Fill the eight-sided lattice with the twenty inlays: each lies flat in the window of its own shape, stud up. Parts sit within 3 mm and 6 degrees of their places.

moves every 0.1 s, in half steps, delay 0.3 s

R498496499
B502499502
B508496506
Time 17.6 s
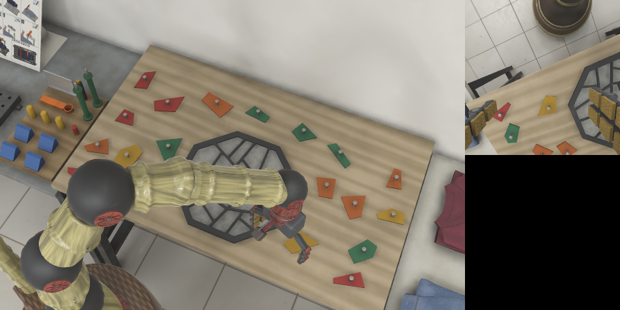C558 R531828390500600500431500573132e446703358

B517491512
R502500501 B525487518
B532484522
B537481525
B539480528
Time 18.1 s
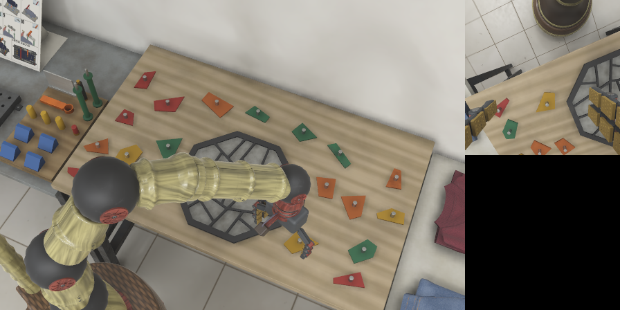C558 R535827396500600500429500570132e453704361

B540480529
B538481527
B534483524
B528486520
B521489515
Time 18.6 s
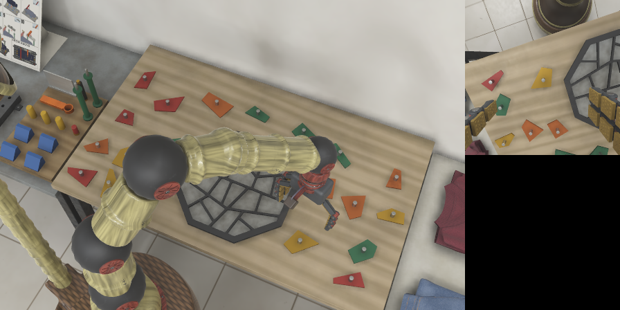C558 R551828414499600500423499563132e471703372

B513493509
hold
hold
hold
hold
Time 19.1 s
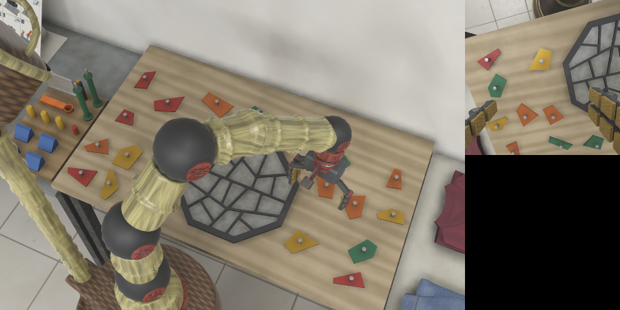C558 R557828424499600500420499560132e479703378

hold
R501500501
hold
hold
R510510493500500500460
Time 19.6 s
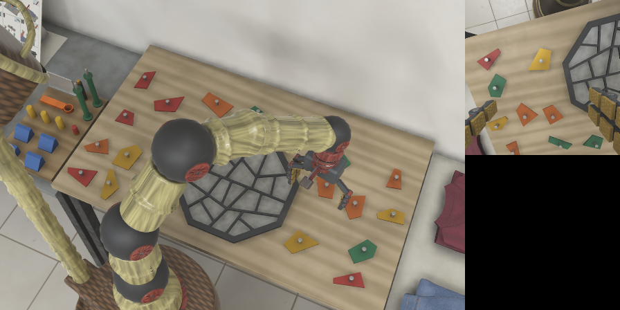C558 R557828424499600500420499560132e480703378

R525526488500500500460
R543544480500502500460
R554554474
R561564470501502499460
R565568468500502497460
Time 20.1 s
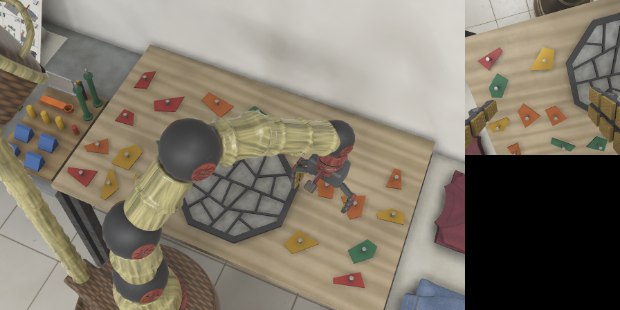C558 R562833422499600500420499560131e486706380

R566568468500504497460
R566568468500504497460
R566570468500502497460
R564570470500502497460
R561572473500502497460
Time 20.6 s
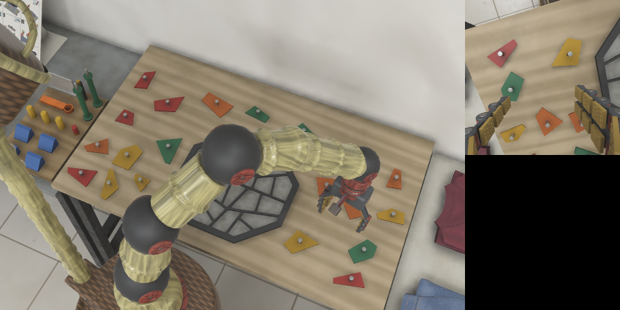C558 R579851414499600500422499562090e504716382

R556570473500502497460
R543560480500502497462
R529544486
R512520493
R503504497
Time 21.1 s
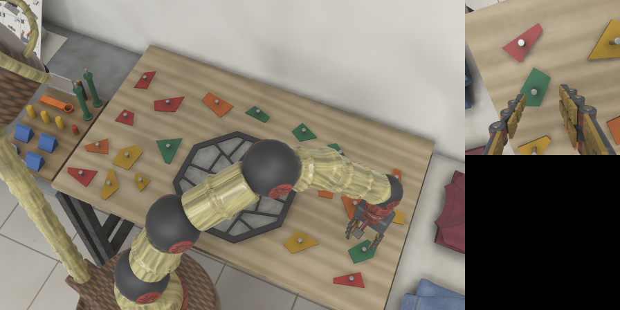C558 R595870408499600500423499563044e521730383

hold
hold
hold
hold
R497494500
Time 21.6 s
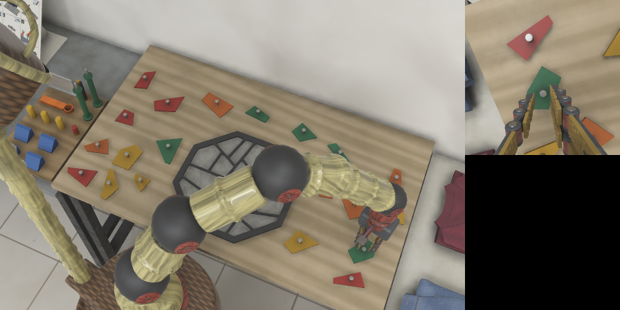C558 R597873407500600500423500564025e523732383

R496492499
hold
hold
R497496500
hold
R497504500
